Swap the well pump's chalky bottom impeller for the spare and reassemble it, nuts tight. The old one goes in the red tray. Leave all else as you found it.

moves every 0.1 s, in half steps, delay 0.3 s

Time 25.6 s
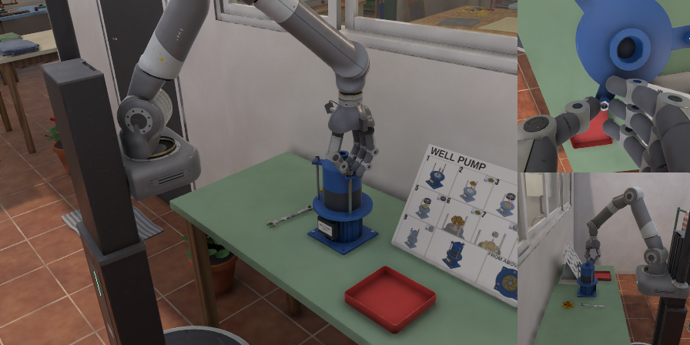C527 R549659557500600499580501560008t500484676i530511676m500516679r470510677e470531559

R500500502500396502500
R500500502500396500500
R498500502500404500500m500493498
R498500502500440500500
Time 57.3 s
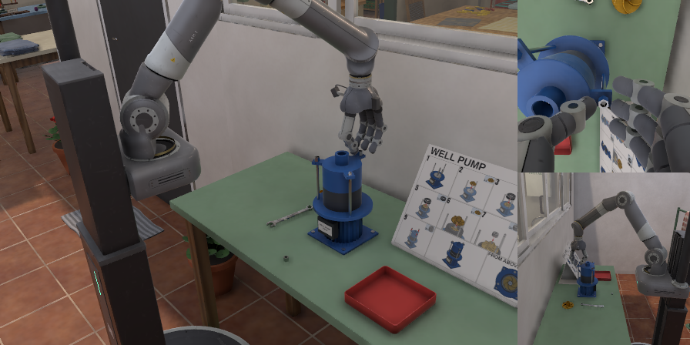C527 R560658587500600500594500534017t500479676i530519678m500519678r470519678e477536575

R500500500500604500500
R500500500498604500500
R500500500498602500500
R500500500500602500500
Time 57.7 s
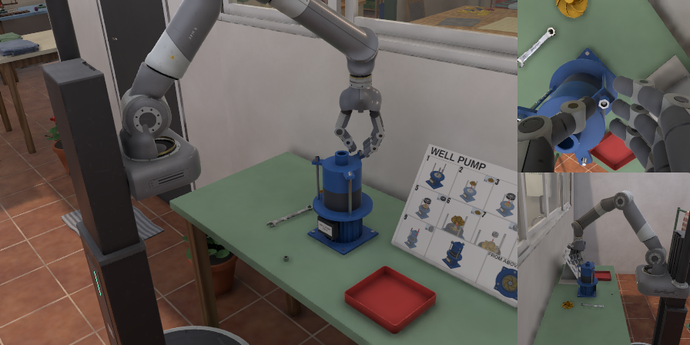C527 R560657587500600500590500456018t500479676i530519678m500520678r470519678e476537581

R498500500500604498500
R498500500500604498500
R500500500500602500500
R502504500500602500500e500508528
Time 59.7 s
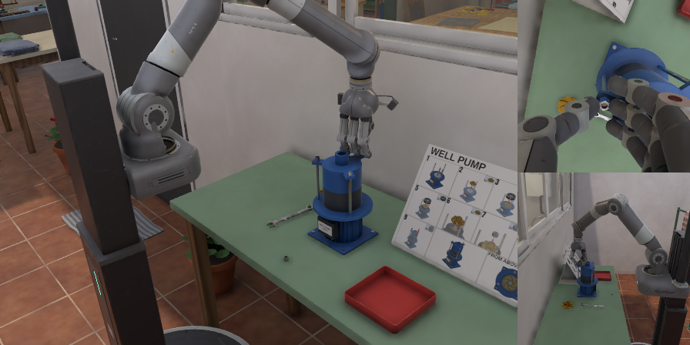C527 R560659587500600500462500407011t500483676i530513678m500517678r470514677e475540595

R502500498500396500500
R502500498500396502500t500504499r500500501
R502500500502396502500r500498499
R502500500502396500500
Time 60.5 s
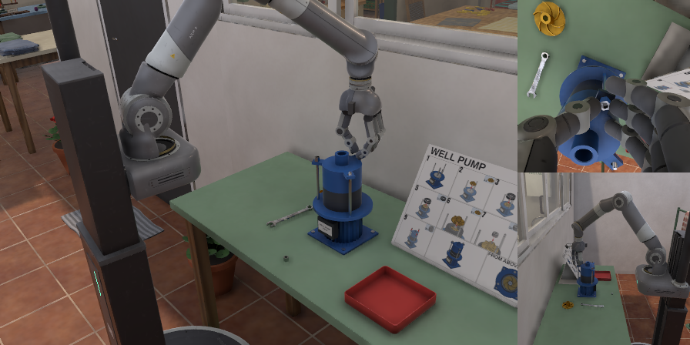C527 R560659587500600499597500474009t500485675i530510677m500517678r470512677e477537581

R500500502500396500500
R501500504500396500500
R501500504500396502500
R501502504500396502500
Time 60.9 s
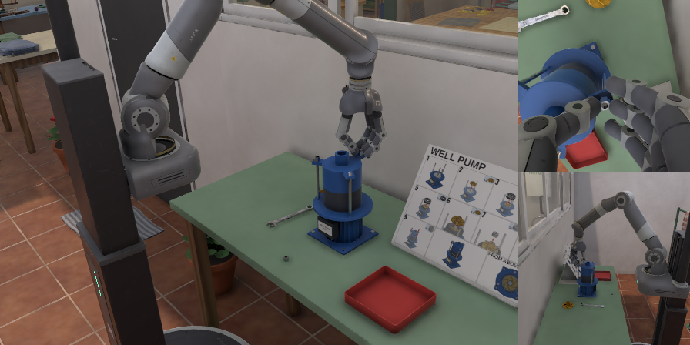C527 R560659586500600499586500551009t500484675i530510677m500517678r470512676e478536574

R501502504500396502500
R499500504500396500500
R499502504502396500500
R498502502502396502500
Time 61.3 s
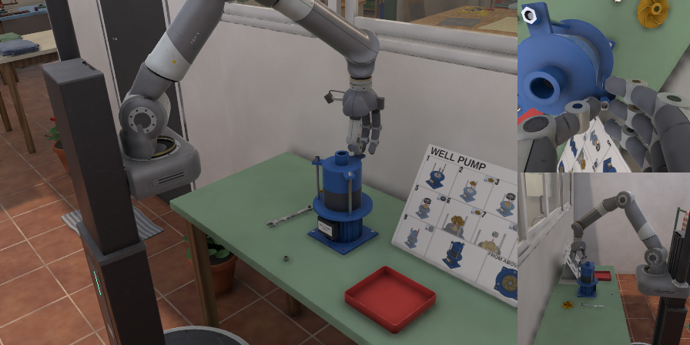C527 R560659586500600499533501594009t500484675i530510677m500517678r470512676e479537569

R498502502500396502500
R499502504500396500500
R496500503500404500500
R496502503500440502500
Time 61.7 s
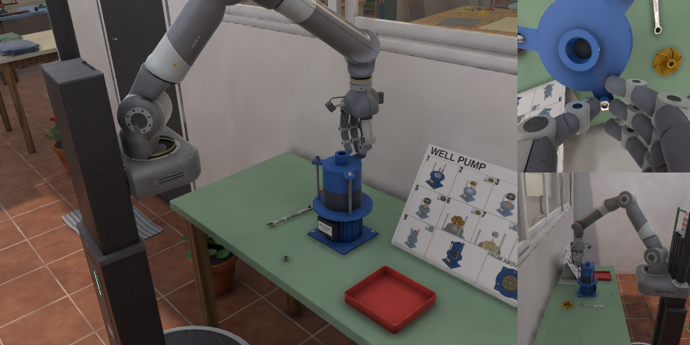C527 R561659587500600499446500584009t500484675i530510677m500516678r470512676e480537562

hold
hold
hold
R500500500500500500500
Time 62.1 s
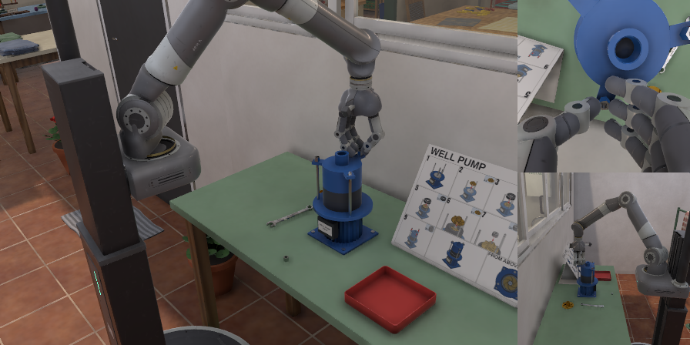C527 R560659587500600499419500559009t500484675i530510677m500516678r470512676e481538559

hold
hold
hold
R498502500500504500500t500503499m500497499
R496502501500508500500t500501500m500499500
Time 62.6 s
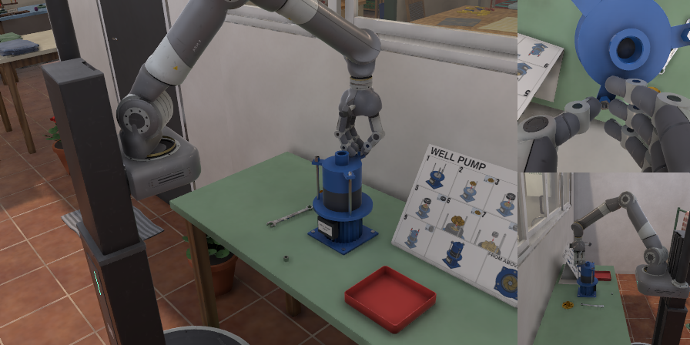C527 R561659587500600499419500559009t500484675i530510677m500516678r470512676e481538559

R496498501500516500500t500499500i500501500m500501500r500501500
R498496500500532500500t500498500i500503500m500503500r500503500
R498494502500564500500t500497500i500504500m500504500r500504500
R500492502500594500500m500503500r500503500
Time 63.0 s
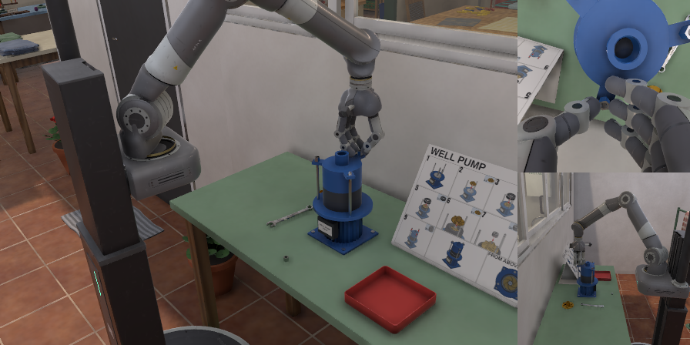C527 R560659587500600499426500567011t500483676i530511677m500517678r470513676e480538560

R500494500500606500500i500503500m500501500
R500496500500608500500t500498500i500504501r500502501
R500498498500608500500t500498500i500504501r500503501
R500500500500608500500i500504501
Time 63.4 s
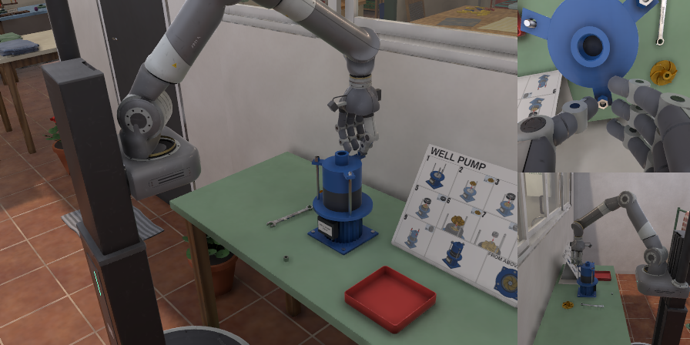C527 R560657587500600500476500597016t500481676i530514677m500520678r470516676e479537564

R500500500500608500500
R500500500500608500500r500502501
R500500500498608500500
R500500498498608500500
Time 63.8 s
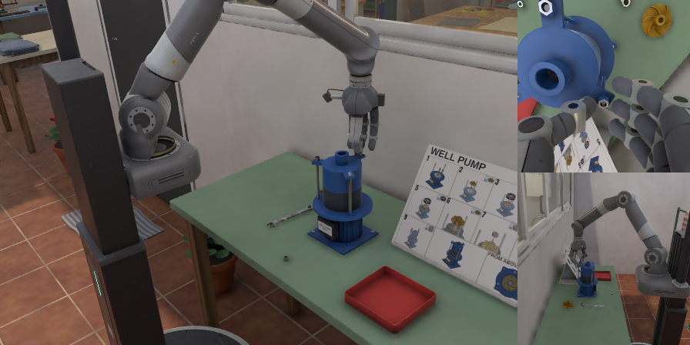C527 R560657587499600500556500583018t500479676i530518678m500520678r470518677e478536570

R500500500500608498500
R500500500500608498500
R500500500500608500500
R500500500500608500500
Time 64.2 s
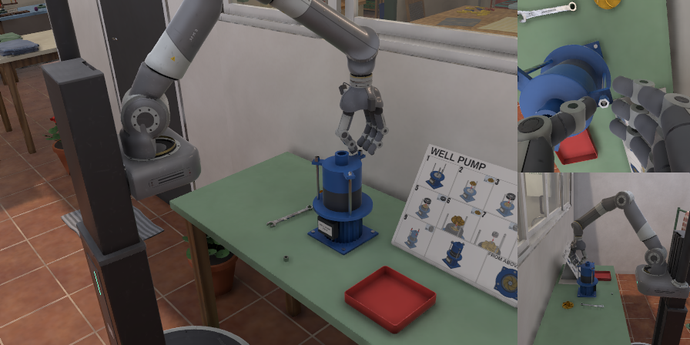C527 R560657587500600500600500504018t500479676i530519678m500520678r470519678e477536577

R500500500500608500500
R500500500500608500500
R500500500498608500500
R500500500498608500500
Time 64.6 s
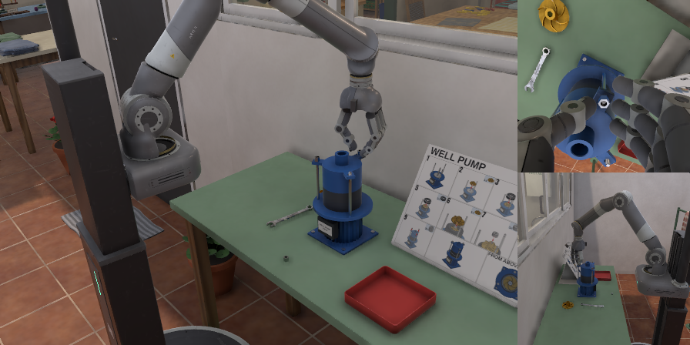C527 R560657587500600500577500436018t500479676i530519678m500520678r470520678e476537583

R500500500500608498500
R498500498500608498500
R498500498498608500500
R498504500500608500500
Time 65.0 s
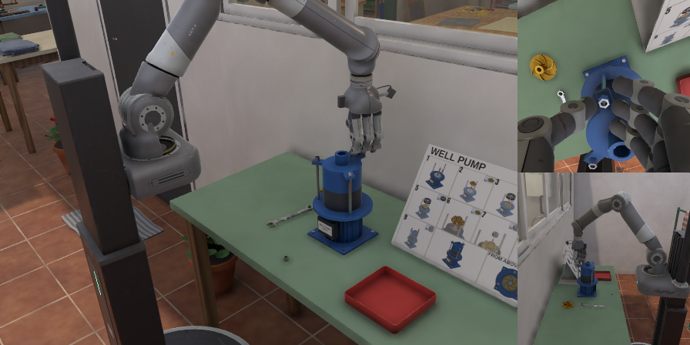C527 R560657587500600500505500400018t500479676i530519678m500520678r470520678e475538591

R500506502500606500500
R500504500500608500500
R500508500498608500500
R500508500498600500500e499522536
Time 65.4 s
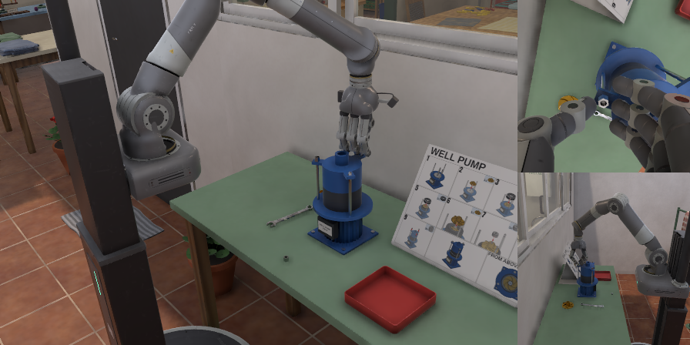C527 R560658587499600500423500437018t500479676i530519678m500520678r470519678e474541599

R500506502500562500500
R498504500500522500500i500504501
R496502499i500506502
Ri500508502
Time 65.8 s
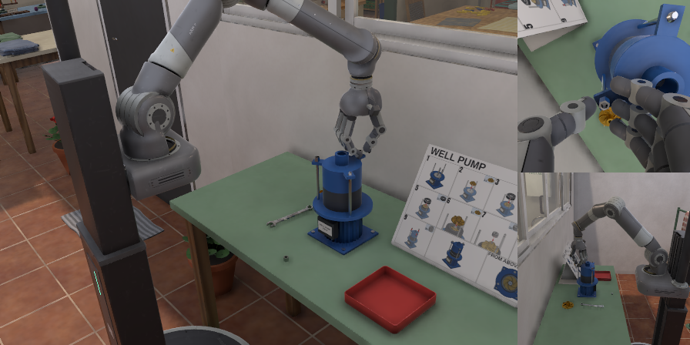C527 R561659587499600500400499490018t500479676i530514676m500520678r470520678e474546607

Rt500504500i500501502m500496500r500496500
R496502499500496500500i500499502m500495500r500495500
R496502499500494500500t500504500r500495500
R498502498502488500500t500504500i500499501m500495500r500495500
R500500498502474500500t500502500i500501500m500499500r500499500
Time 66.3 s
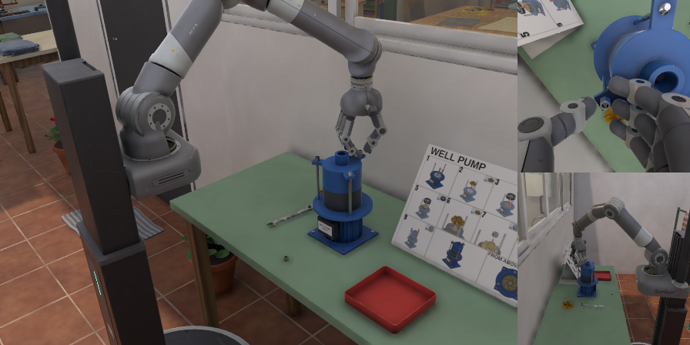C527 R560659587499600499400499490013t500481676i530514677m500517678r470517678e474546607

R500500498500444500500t500504498i500499499m500499499r500499499
R500500498500414500500t500504498m500498499
R498500500500400500500t500505498i500498499r500499499
R498500500500398500500t500505498m500497499r500499499
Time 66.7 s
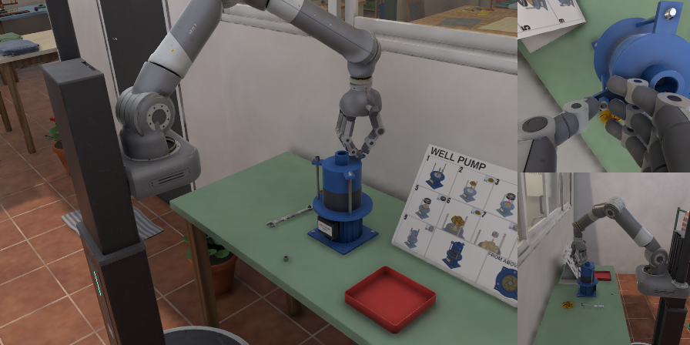C527 R560659587499600500403499474010t500482676i530513678m500516678r470514678e475544604

R498500500500398500500
R500500500502398500500t500507498i500498500m500496499r500498500
R500498498502400502500t500506498
R500498498500400500500m500494498
